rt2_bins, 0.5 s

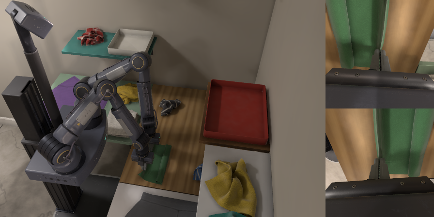R 398 -13 785, 0 0 -100, 100 -6 0, 2. L 409 117 786, 0 0 -100, -100 6 0, 2. Base. Camera 681 -927 2154, -13 70 -70, 99 16 -2

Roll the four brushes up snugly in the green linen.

0 148 127 154 128 129 128 246 148 127 154 128 130 128 246 128 128 128
